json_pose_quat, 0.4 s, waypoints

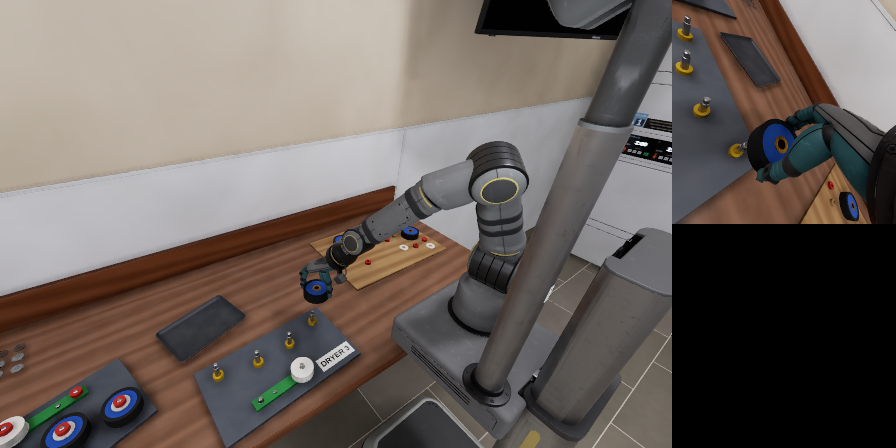R 360 291 948, 0 0 -100, 88 47 0, 66, tips 13 1 105, 18 80 106, 3 80 106. Base. Camera -183 633 1540, 69 -51 -51, -58 -81 3
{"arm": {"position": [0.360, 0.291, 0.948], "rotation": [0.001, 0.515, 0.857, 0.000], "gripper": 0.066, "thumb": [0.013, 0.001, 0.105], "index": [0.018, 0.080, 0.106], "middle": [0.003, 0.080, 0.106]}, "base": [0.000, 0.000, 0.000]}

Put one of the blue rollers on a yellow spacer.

{"arm": {"position": [0.352, 0.312, 0.933], "rotation": [0.002, 0.511, 0.859, -0.001], "gripper": 0.051, "thumb": [0.014, 0.015, 0.106], "index": [0.017, 0.069, 0.107], "middle": [0.004, 0.078, 0.106]}}
